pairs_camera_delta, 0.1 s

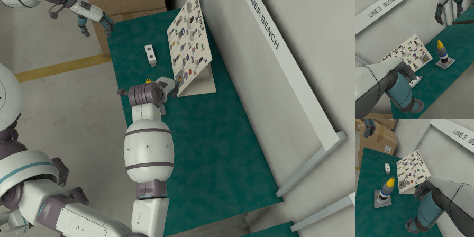R -50 -60 1221, 6 48 88, 45 -80 40, 75, tips 21 10 153, 30 106 155, 6 105 154. L -346 -369 1395, 1 46 89, -100 4 0, 69, tips 22 -13 154, 30 -103 155, 6 -103 155. Base. Camera 1340, -2 -46 -89

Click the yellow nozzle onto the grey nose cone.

done
